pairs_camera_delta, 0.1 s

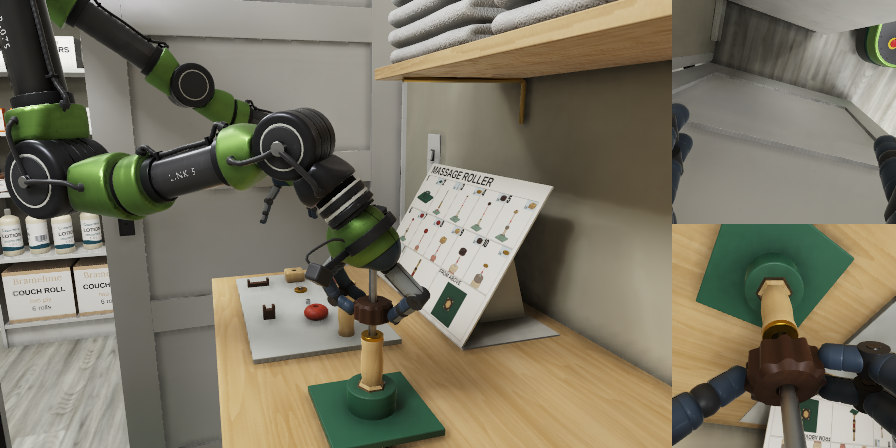R 49 113 600, 17 84 52, -79 -20 58, 41, tips 0 -30 129, 12 29 130, -12 28 130. L -132 -23 1352, 1 98 22, -89 11 -45, 126, tips 0 75 145, 12 -74 147, -12 -74 147. Base. Camera 378, -1 -98 -22

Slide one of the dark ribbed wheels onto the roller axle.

R: position x=+0 y=+19 z=+5 rotation rx=-0.1 ry=+0.1 rz=-0.2 grip=-15 thumb thumb_x=+0 thumb_y=+6 thumb_z=-2 index index_x=+0 index_y=-4 index_z=-1 middle middle_x=+0 middle_y=-5 middle_z=-1 | L: position x=+0 y=+0 z=+0 rotation rx=+0.0 ry=+0.0 rz=-0.1 | base forward=+0 left=+0 turn_left=+0.0
